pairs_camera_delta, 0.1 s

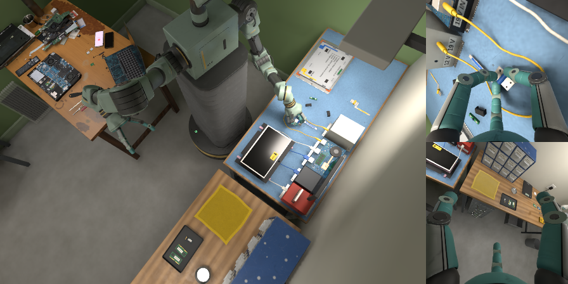R -313 -2 1021, 59 72 36, -69 68 -23, 142, tips 0 -82 147, 71 41 147, -71 41 147. L 499 -118 1414, 55 57 61, -80 56 21, 17, tips 0 22 146, 7 -4 141, -16 -11 146. Base. Camera 1379, -11 -32 -94

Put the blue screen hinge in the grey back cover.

R: position x=+0 y=+0 z=+0 rotation rx=+0.1 ry=+0.0 rz=+0.0 | L: position x=-3 y=-6 z=-21 rotation rx=+0.0 ry=+0.0 rz=+0.0 grip=-10 thumb thumb_x=+0 thumb_y=-4 thumb_z=-1 index index_x=+6 index_y=-4 index_z=+4 middle middle_x=+0 middle_y=+6 middle_z=-1 | base forward=+0 left=+0 turn_left=+0.0
